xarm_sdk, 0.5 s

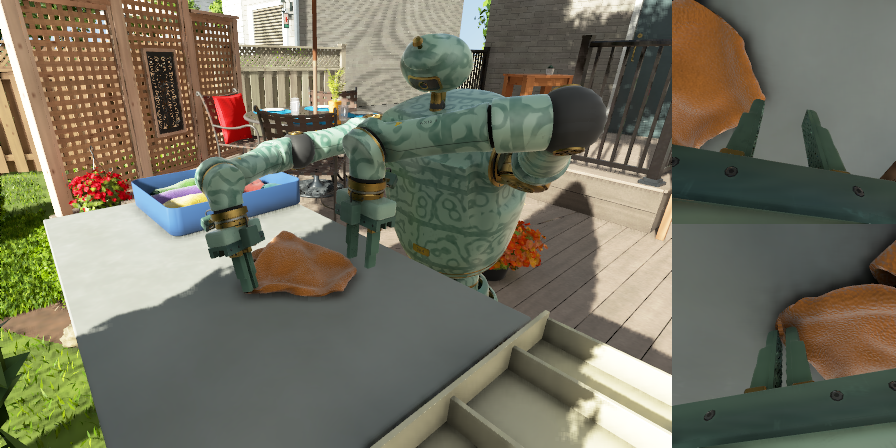R 695 1 822, -4 33 -94, -90 -42 -11, 6. L 530 143 890, 4 0 -100, -1 100 0, 40. Base. Camera 975 620 1232, -58 -72 -39, -78 62 1
right.set_servo_cartesian([695.0, 0.8, 821.8, -173.2, 18.5, -62.6])
right.set_gripper_position(49)
left.set_servo_cartesian([530.1, 142.9, 889.9, -179.8, 2.4, -179.5])
left.set_gripper_position(308)
base.move(0.0, 0.0, 0.0)

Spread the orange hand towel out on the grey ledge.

right.set_servo_cartesian([694.9, 1.1, 820.8, -173.3, 18.5, -62.6])
right.set_gripper_position(21)
left.set_servo_cartesian([530.3, 142.9, 889.6, -179.8, 2.4, -179.5])
base.move(0.0, -0.1, 0.0)
